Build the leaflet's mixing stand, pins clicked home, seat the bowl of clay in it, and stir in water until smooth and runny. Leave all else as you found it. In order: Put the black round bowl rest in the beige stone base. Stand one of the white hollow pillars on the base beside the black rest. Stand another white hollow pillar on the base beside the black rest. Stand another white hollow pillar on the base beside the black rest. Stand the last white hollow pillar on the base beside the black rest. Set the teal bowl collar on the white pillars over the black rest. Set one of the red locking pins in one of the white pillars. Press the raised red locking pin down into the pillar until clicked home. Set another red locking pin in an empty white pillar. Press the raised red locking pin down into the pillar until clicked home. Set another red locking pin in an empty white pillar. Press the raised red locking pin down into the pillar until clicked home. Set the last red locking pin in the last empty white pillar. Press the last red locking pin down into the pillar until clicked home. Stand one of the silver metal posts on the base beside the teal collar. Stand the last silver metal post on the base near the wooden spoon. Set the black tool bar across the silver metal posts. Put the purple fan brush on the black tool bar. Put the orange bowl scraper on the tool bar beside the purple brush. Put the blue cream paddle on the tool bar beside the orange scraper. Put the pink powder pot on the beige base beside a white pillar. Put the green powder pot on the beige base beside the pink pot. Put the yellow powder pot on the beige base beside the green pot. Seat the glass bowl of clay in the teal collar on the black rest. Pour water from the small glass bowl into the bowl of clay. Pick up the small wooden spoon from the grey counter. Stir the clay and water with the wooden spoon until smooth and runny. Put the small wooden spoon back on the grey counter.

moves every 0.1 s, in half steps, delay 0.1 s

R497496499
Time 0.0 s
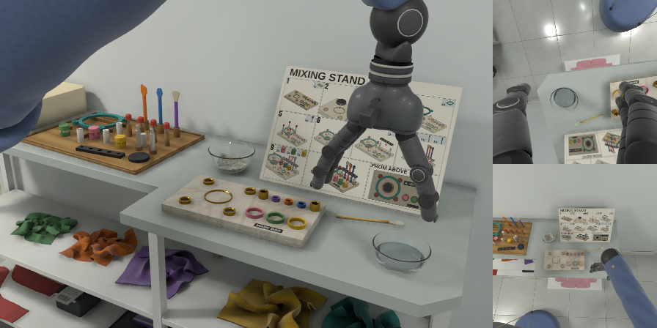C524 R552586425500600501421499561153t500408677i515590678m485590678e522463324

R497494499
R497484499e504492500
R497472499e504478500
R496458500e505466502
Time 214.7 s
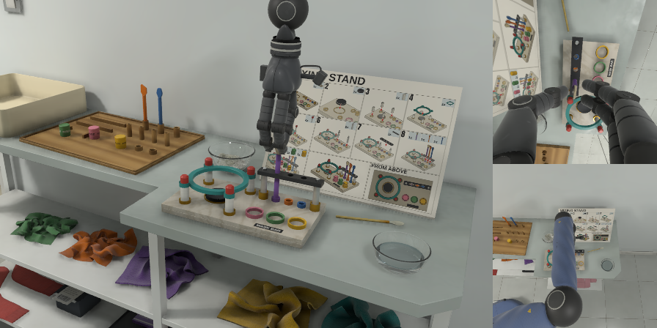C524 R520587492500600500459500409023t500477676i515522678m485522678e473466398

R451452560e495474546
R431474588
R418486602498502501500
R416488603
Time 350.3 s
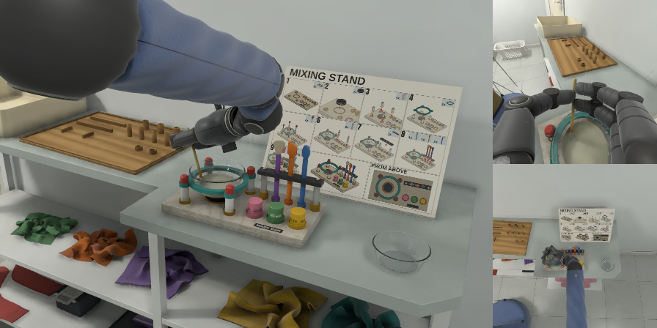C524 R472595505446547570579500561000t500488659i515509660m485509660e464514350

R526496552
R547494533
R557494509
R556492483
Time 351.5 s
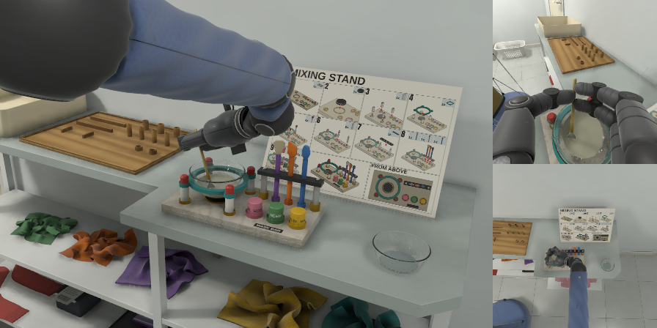C524 R476594498446547570579500561000t500488659i515509660m485509660e462513345

R474498563i500493495m500494496e522508543
R504496565e528502555
R530496559
R549498534
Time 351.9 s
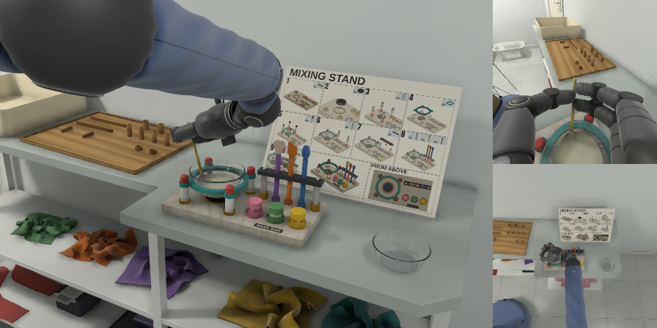C524 R473594510446547570579500561000t500488659i515509660m485509660e465514352

R561500507
R559496479
R545496455
R519496441
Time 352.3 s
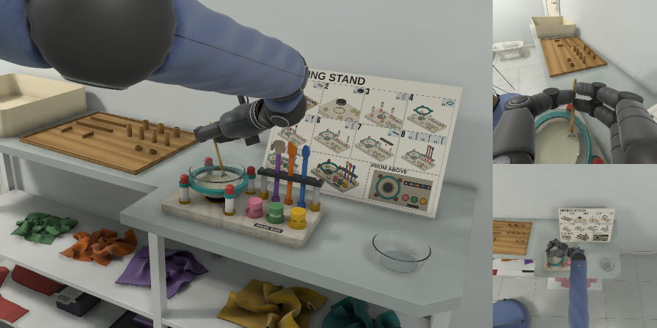C524 R486594508446547570579500561000t500488659i515509660m485509660e467514357

R492496435e479488455
R465496448
R444496469
R446498488
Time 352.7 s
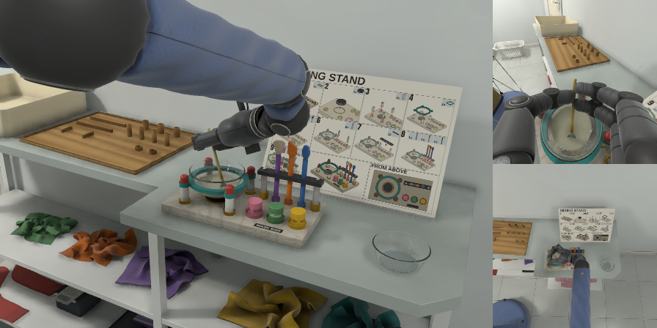C524 R481594498446547570579500561000t500488659i515509660m485509660e463512347

R471498498
R491498500
hold
hold
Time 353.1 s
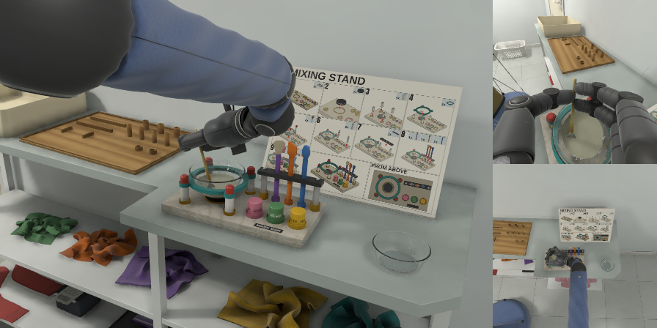C524 R478594497446547570579500561000t500488659i515509660m485509660e462512346

hold
hold
hold
hold
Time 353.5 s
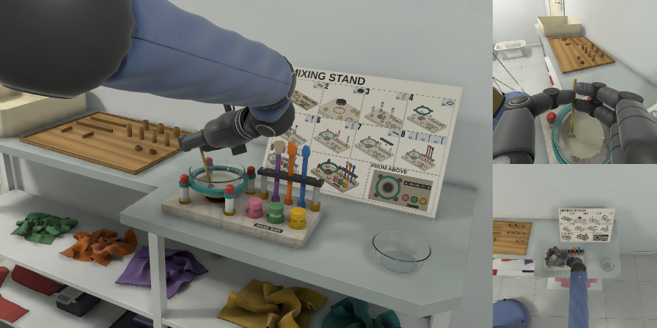C524 R478594497446547570579500561000t500488659i515509660m485509660e462512346

hold
R497496499
R510498502
R535500508
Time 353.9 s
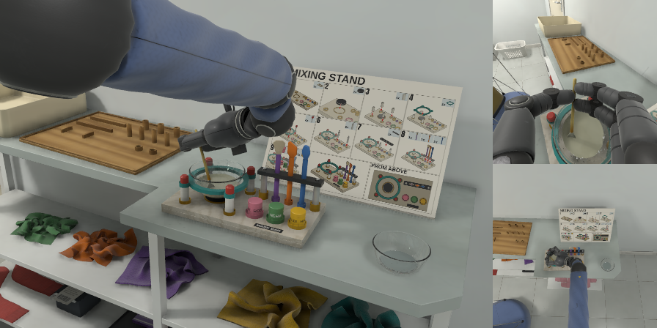C524 R478594497446547570579500561000t500488659i515509660m485509660e462512346

R545502525
R538502544
R513500556
R487496557e517502541
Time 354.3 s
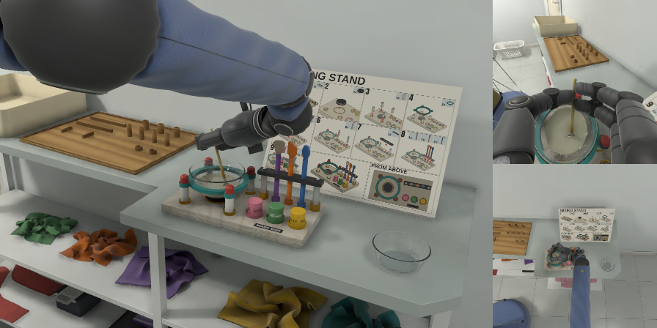C524 R486595505446547570579500561000t500488659i515509660m485509660e467514355

R464496546
R447496529
R444498502
R448496478
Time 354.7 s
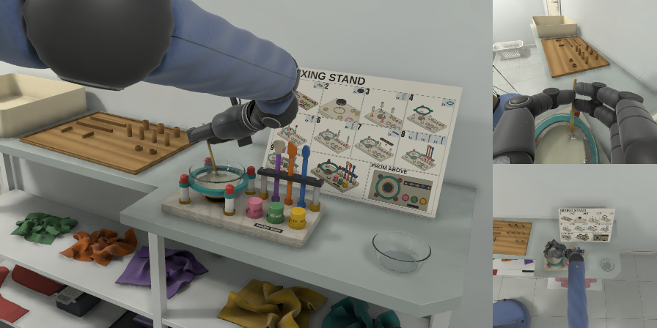C524 R478595511446547570579500561000t500488659i515509660m485509660e467514356

R461498459
R480498448
R505498449
R526498457
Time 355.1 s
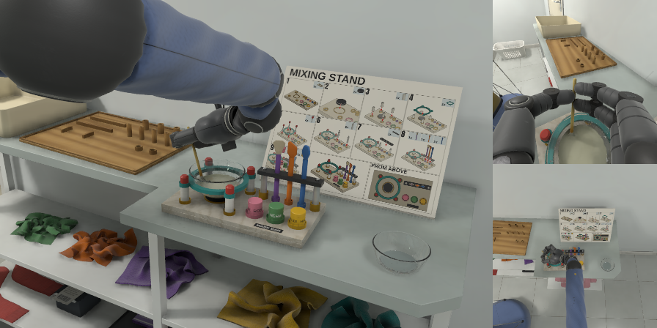C524 R473595502447547570580500561000t500488659i515509660m485509660e463514347

R542498476
R547498498e516494525
R543498522
R531496538
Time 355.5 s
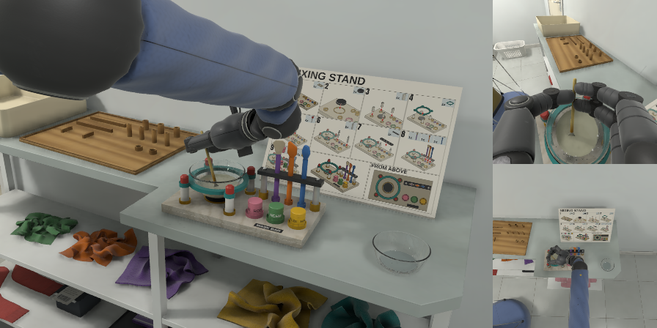C524 R483595500446547570579500561000t500488659i515509660m485509660e464513351

R510498546
R489496547
R469496539
R456496523
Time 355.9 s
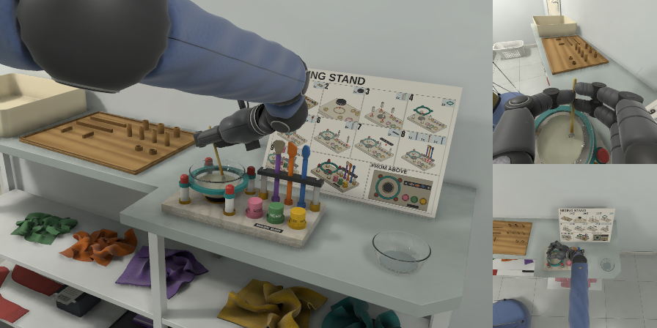C524 R484595508446547570579500561000t500488659i515509660m485509660e467514356

R453498502
R457496483
R467496467e484496466
R484498457e484492466
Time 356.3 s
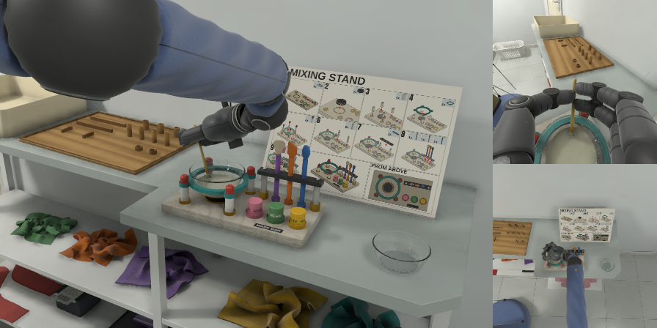C524 R474595507446547570579500561000t500488659i515509660m485509660e465515351

R504498461e487490477
R521498468e493494490
R532496483
R537498498
